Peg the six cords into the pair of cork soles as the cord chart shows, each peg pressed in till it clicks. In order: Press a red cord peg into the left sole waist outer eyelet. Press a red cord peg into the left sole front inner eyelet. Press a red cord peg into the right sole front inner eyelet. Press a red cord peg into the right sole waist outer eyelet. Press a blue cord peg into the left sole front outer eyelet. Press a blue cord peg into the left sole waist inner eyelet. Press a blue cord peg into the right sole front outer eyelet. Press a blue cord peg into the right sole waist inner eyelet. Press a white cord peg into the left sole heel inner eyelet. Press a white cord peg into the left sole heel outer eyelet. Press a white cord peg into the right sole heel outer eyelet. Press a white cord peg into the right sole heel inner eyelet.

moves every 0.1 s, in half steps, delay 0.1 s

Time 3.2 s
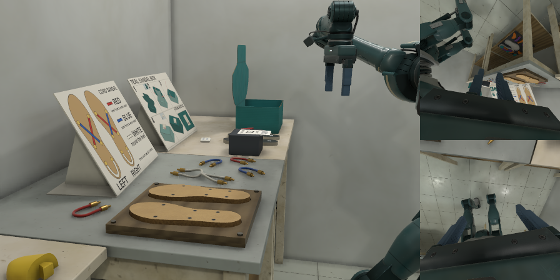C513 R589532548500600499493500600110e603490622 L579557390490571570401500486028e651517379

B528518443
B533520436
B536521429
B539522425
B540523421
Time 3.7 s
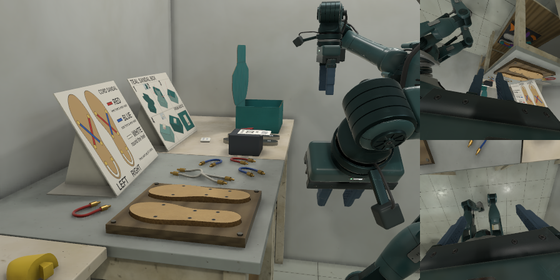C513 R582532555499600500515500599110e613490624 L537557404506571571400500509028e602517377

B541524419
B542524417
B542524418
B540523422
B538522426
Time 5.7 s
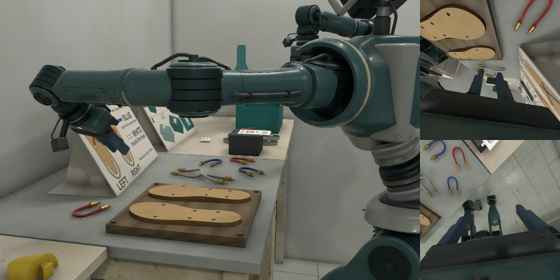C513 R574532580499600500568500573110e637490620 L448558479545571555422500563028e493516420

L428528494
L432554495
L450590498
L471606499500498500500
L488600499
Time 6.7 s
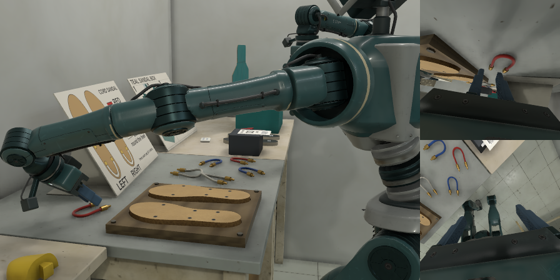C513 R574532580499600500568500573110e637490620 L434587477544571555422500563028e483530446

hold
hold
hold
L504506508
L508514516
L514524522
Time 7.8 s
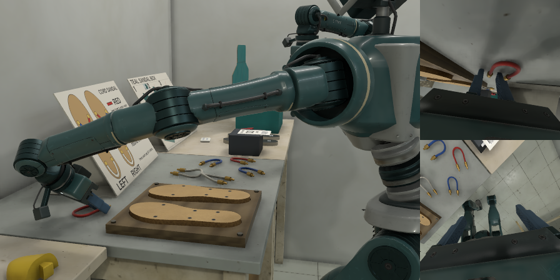C513 R574532580499600500568500573110e637490620 L437593483543571556421500562027e484530442

L502508504500500500473
hold
hold
hold
hold
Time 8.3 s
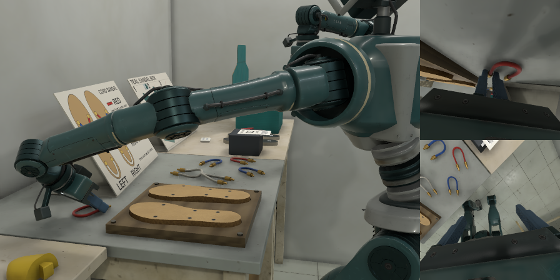C513 R574532580499600500568500573110e637490620 L437593483544571556421500562011e484530441

hold
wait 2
L500500500
L500490500
L502470501499502502500
L502450501495502504500
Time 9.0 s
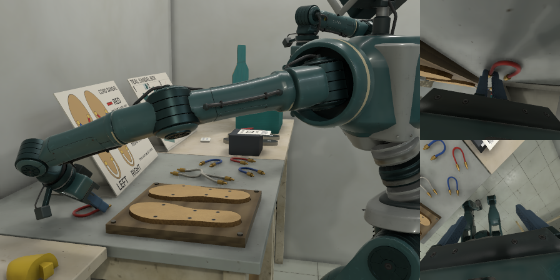C513 R574532580499600500568500573110e637490620 L437592483543571556421500562010e484528439

L503438502487508511500e507448470
L505436504478516521500
L507434507467524533500
L507434507461528541500
L510434510460530545500
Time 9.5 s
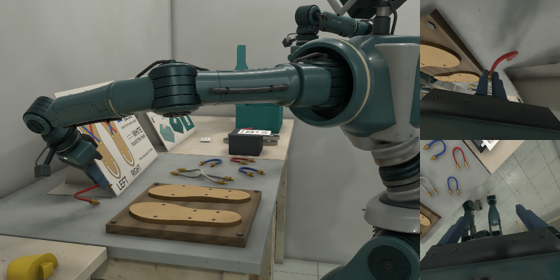C513 R574532580499600500568500573110e637490620 L439576484535587535430499572010e487515432

L513438512460530548500
L518442516462532552500
L522446521467532553500
L526454526470530555500
L527464527474530556500
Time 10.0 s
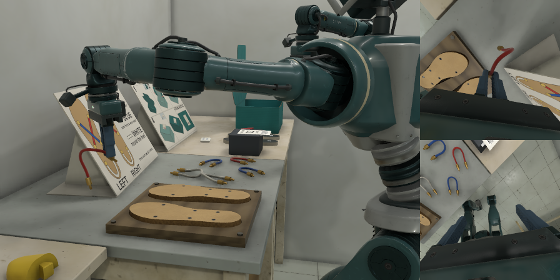C513 R574532580499600500568500573110e637490620 L443560489495600498453500588010e489509428

L526472526478532558500
L522478524481530558500
L519486519484528555500e504496495
L515488516488528553500
L510492510492522541500
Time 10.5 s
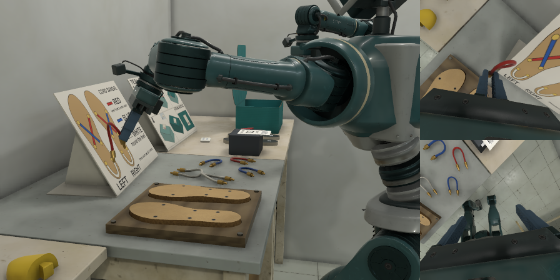C513 R574532580499600500568500573110e637490620 L449554495444582488479500598010e490508426

L505496506496514526500
L502498504498506513500
hold
hold
hold
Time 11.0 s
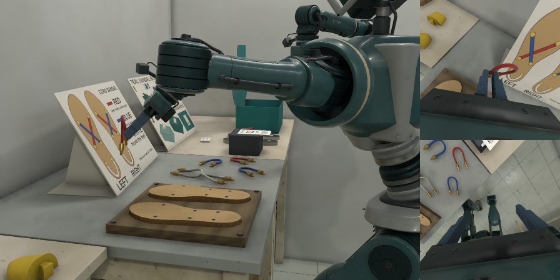C513 R574532580499600500568500573110e637490620 L450552496430571491488500599010e490509426

hold
B500498503
B500494509
L500500500 B500489518
B500483527
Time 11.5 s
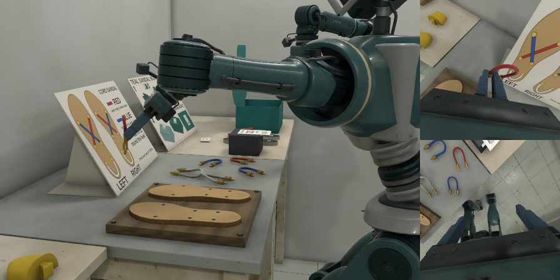C513 R573532580499600500567500574110e635490622 L451553495430571490486500599010e494509425

B501477536
B502472544
B502469549
B502466554
B502465557
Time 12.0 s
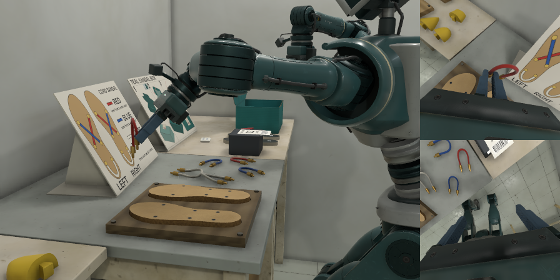C513 R570532585500600500555500584110e623490637 L462553482433571480471500596010e516509419

B503464559
B503464559
B502464557
B502466554
B502469550
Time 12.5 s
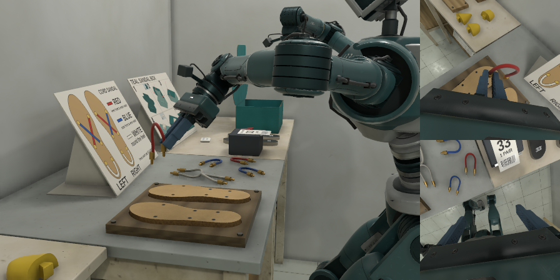C513 R563532591500600500536500593110e604490653 L479553468439571466452500587010e546509417

B502472545
B501476538
B501482529
B500487521
B500493512
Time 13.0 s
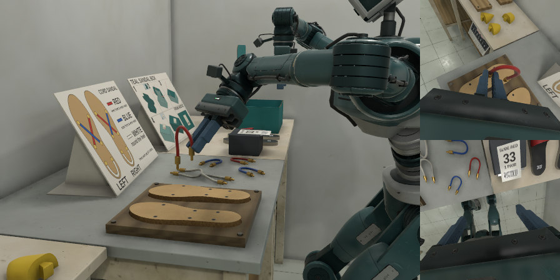C513 R558532595499600500522501598110e591490661 L493552460444571457440500580010e563509419

hold
hold
hold
hold
hold
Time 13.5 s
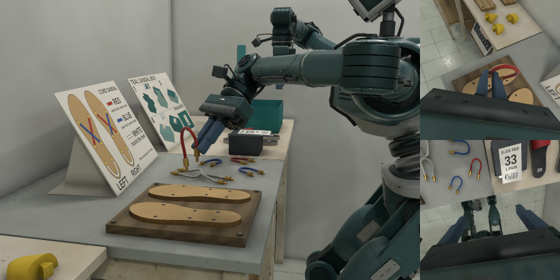C513 R557532594500600500521500598110e591490661 L494553460445571457439500579010e564509419

hold
hold
hold
L478518490
L459538481
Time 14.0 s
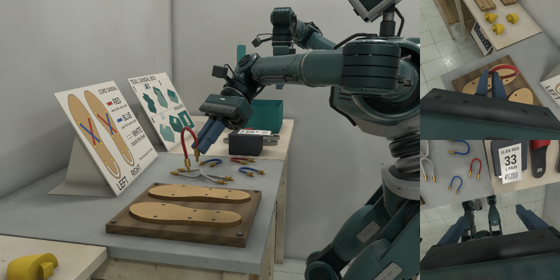C513 R557532595499600500521500598110e591490661 L494553460445571457439500579010e564509420

L464566483
L483580492501502502500
L497568499
L500542500
L500518500
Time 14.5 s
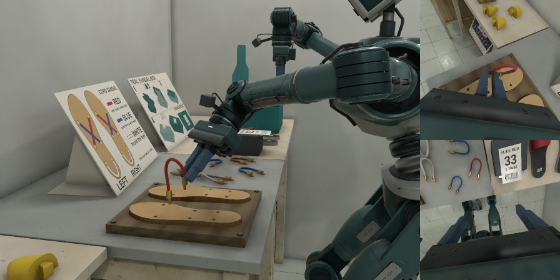C513 R557532594499600500521500598110e591490661 L488569457444571457439500579010e561513421

L502506499
hold
L500500500
hold
hold
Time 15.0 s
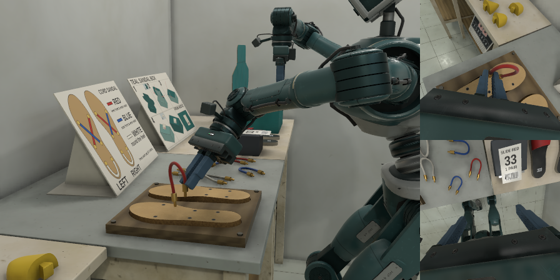C513 R557532595499600500521500598110e591490661 L488571456444571457439500579010e561513421

hold
L501516502
L501534502
L501540502
L500536500
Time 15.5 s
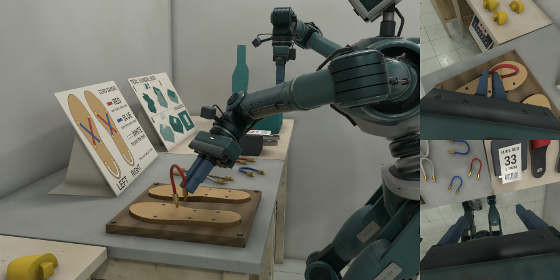C513 R557532595500600500521500598110e591490661 L488575457444571457439500579010e560514422

L502522499
hold
hold
hold
hold
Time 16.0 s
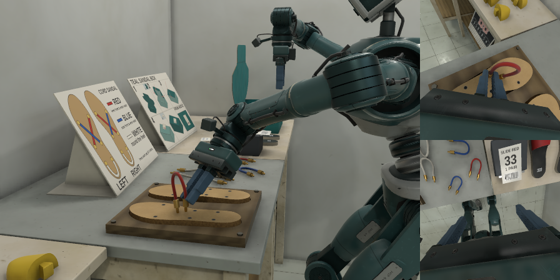C513 R557532595499600500521500598110e591490661 L488579457444571457439500579010e560515422

L508504492
L515508485
L512510486
L504510494
L499512498
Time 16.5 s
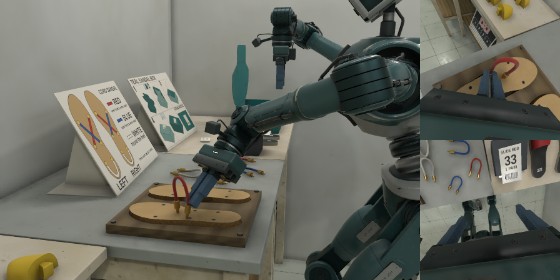C513 R557532595499600500521500598110e591490661 L490580454444571457439500579005e562516420

L500514500
L501518497
L501520497
hold
L500520496
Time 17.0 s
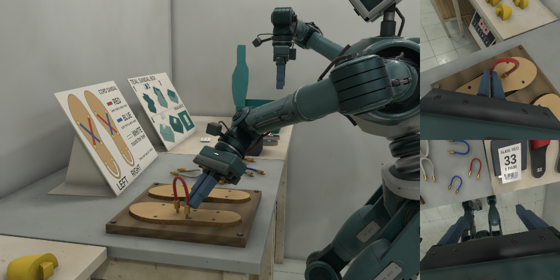C513 R558532595499600500521501598110e591490661 L490581455442569457439499580005e561516421

hold
hold
hold
L502506495
L502494495e506492498
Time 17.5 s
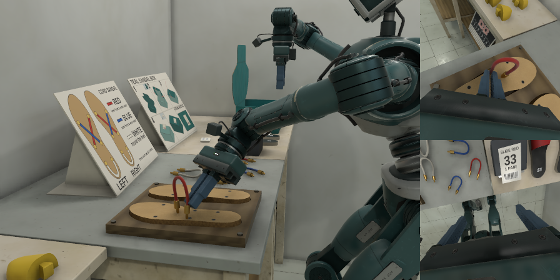C513 R558532595499600500521501598110e591490661 L490581455443570457439499580005e562516420

L506488499e504488498
L511486506e504496498
Le502498499
hold
L500500500
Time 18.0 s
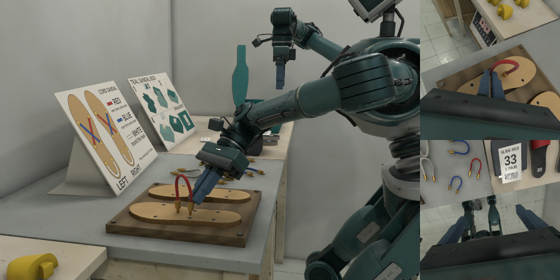C513 R557532595500600500521500598110e591490661 L492579455444571457439500579005e563515420

hold
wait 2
L497502499507500495500
L496504500513500490500
L495506498516500491500
L497508499512500493500
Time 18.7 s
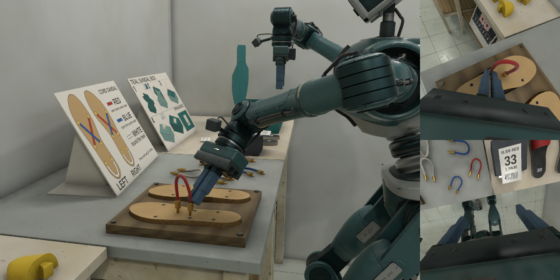C513 R557532595499600500521500598110e591490661 L491579455447576462439498579005e564515419

L499510498
L500510500
L502508499
hold
hold
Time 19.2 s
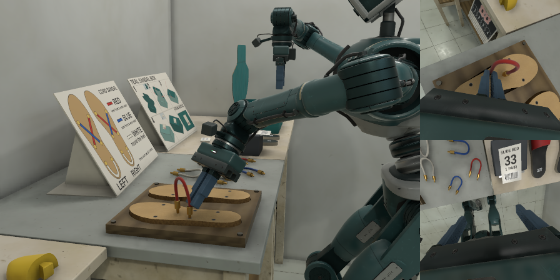C513 R558532595499600500521500598110e591490661 L491581455449578464439496579005e565515419

hold
hold
L498508496511502491500
L498512494522502484500
L498516494519500488500
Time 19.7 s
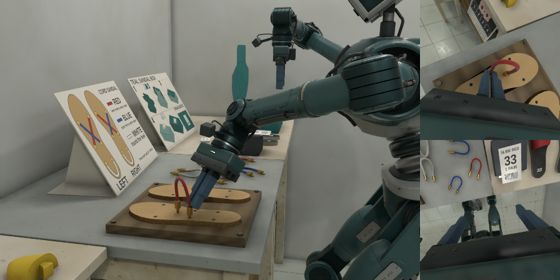C513 R558532595499600500521501598110e591490661 L491582455452583471439493579005e567515418

L499516498
hold
hold
hold
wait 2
L503518497
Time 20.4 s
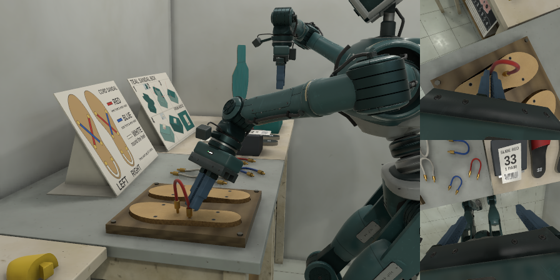C513 R558532595499600500521501598110e591490661 L491582455453584473439491579005e567516417

L505524496
L505530496
L505532496
L502526495
hold
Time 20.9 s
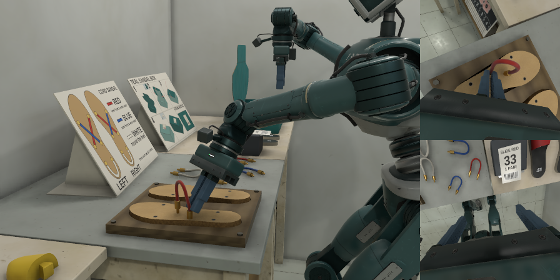C513 R558532595499600500521501598110e591490661 L491583455452584473439491579005e567516417

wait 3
L503518497
L501510497
L500504500
L500500500500500496513
L500500500
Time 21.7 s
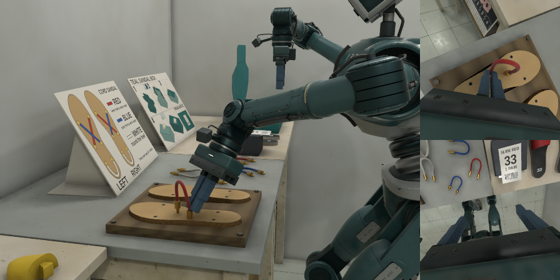C513 R557532595500600500521500598110e591490661 L491583455454585473439491579005e567516417

hold
hold
L501498502
L507494506501500497500
L513488514501500493505
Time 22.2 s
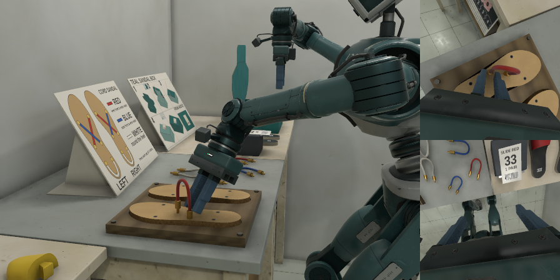C513 R557532595499600500521500598110e591490661 L491583455455585473439492579018e567516418

L508484525503500488500
L500482535504502483500
L482488534505502481500
L469496529505502481500
L470502517504500485500e461484530
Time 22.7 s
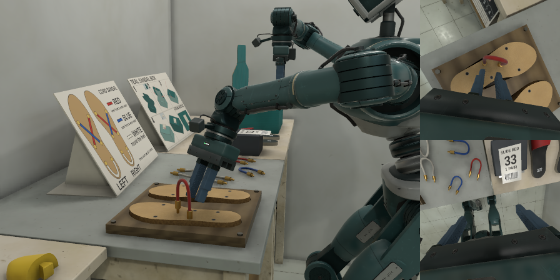C513 R557532595499600500521500598110e591490661 L490579462466591477439498579023e558512423

L481504506504500489500e477488518
hold
hold
hold
hold
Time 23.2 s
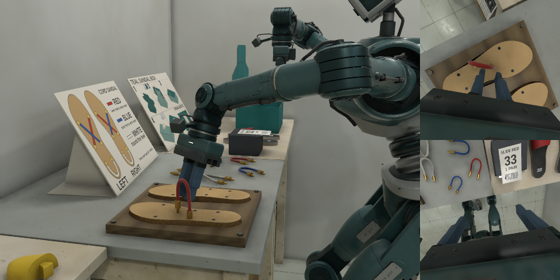C513 R557532595500600500521500598110e591490661 L487580464472594479439500579023e556511425

hold
L490506491498500501500
L480512485497500503500
L478514483495502504500
L482510488497502503500
L490506491499500503500
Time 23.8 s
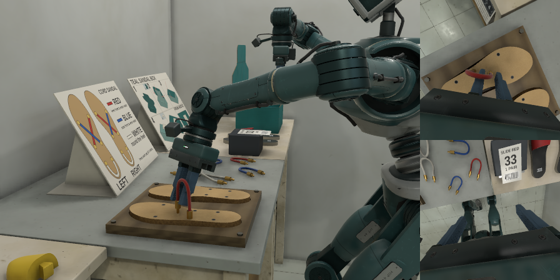C513 R557532595499600500521500598110e591490661 L483582461470593477440500580023e555511426

hold
hold
L500500500500500500477
hold
hold
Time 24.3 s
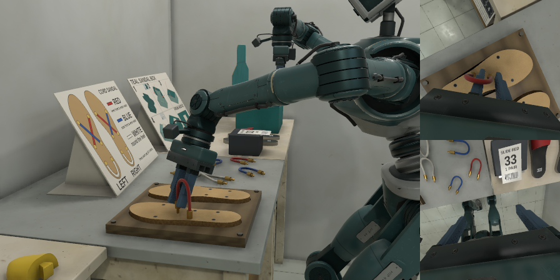C513 R557532595499600500521500598110e591490661 L482582460469592477439500579014e555511426

hold
hold
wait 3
L499488503503500503500
L495480509508498508500
L482482525513496514500
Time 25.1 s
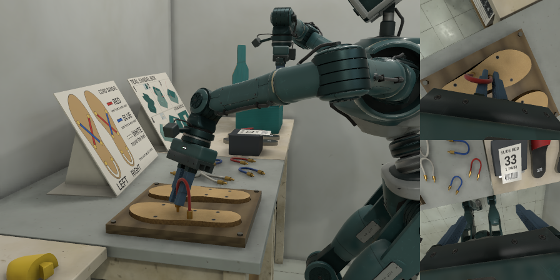C513 R557532595500600500521500598110e591490661 L482580461467592479439496579011e556511425

L470492541519496520500
L468500547523496523500
L472504540522498521500
L481506528516498517500
L487504516510498513500
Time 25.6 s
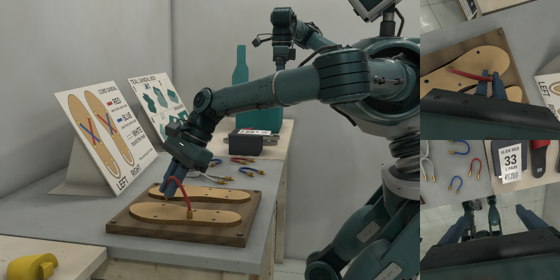C513 R557532594499600500521500598110e591490661 L475580471452587493439473575011e555513425

L494502507505500507500
hold
hold
hold
hold
L498500501504502494500
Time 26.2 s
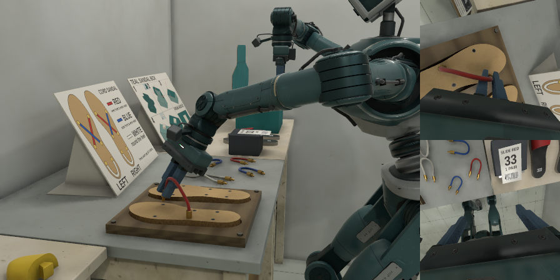C513 R557532595499600500521500598110e591490661 L474580471449586495440469574011e556514425

L498502501509504490500
L498506501507504491500
L500510500
L498512501496500495500
L498510501491500493500
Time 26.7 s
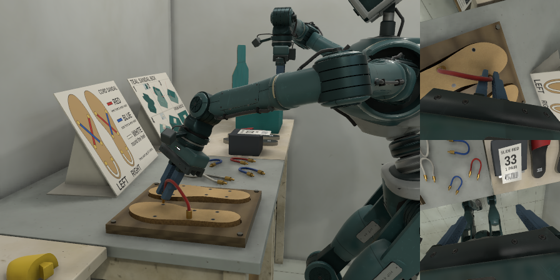C513 R557532594499600500521500598110e591490661 L474582471455589499440471574011e555514425

L497508503483500486500
L497506503476500480500
L497506503473500477500e452478551
L497506503473500479500
L499504503483500486500
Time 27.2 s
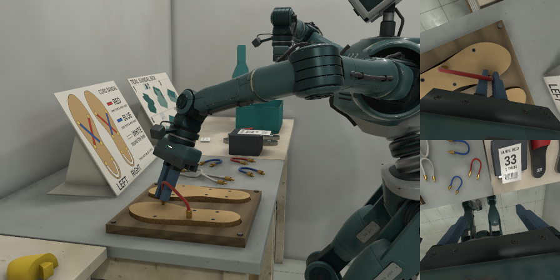C513 R557532595499600500521500598110e591490661 L473583472470593481437496577011e544510436

hold
hold
hold
L500510500
L500516500499500498500
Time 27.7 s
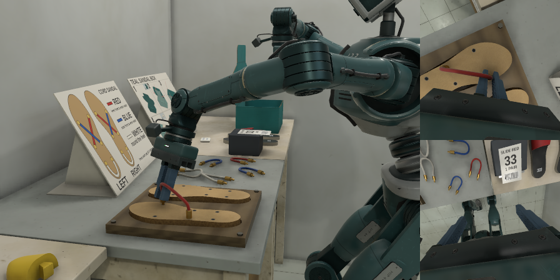C513 R557532595499600500521500598110e591490661 L473584473472594478437499577011e543510438

L500520500
L502526499500500496500
L502528499502500495500
L502530499
L502530499503500497500
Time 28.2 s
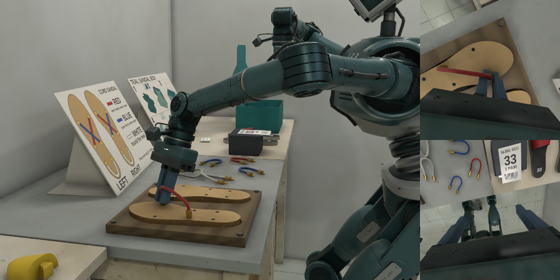C513 R558532595499600500521501598110e591490661 L473586473473594478436500577011e542511438

hold
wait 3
L502516499
L502510499
L502504499
L500500500501500497510
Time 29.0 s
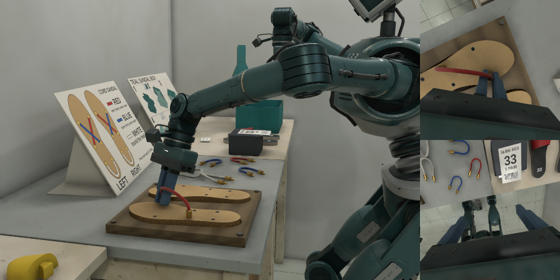C513 R558532595499600500521500598110e591490661 L473586473474594479436500577011e542511438

L500500500501500497507
hold
hold
L501498502
L509492507
